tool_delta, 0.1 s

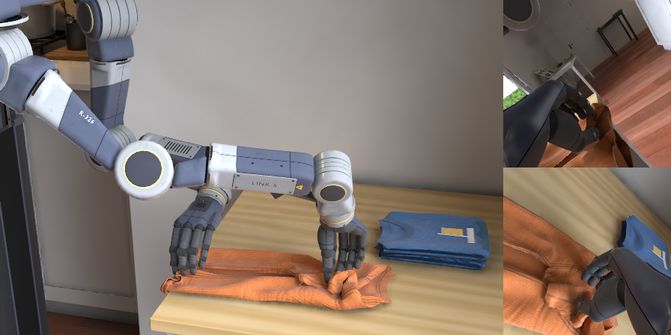R 138 671 1207, -4 99 -13, 33 13 94, 27, tips 15 26 124, 21 68 125, 4 67 125, -12 65 122, -28 69 109. L -137 679 1241, -14 88 -45, 27 47 84, 22, tips 15 -29 124, 21 -65 125, 4 -66 125, -12 -63 121, -28 -67 110. Base. Camera 707, 0 36 93, 100 1 0

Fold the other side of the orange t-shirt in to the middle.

R500500497500500500501t501500500i500499501m500501500r500503500l500500500 L500499497500500500499t500499500i500501500m500502500r500498501l500500499 B500500500
